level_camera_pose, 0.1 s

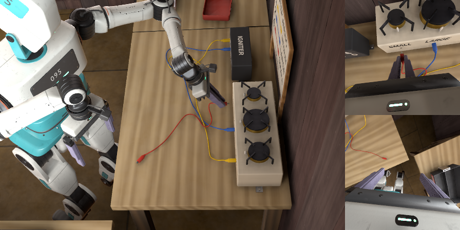R -336 1112 721, 0 100 0, -57 0 -82, 128. L 53 1375 1051, 50 87 -2, -3 0 -100, 13. Base. Camera 1430, -8 80 59, 100 10 0
R416778430500600500443500418128 L513844513550587498497500400013 B500500500

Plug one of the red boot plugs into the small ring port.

L514844513550587498496500400000
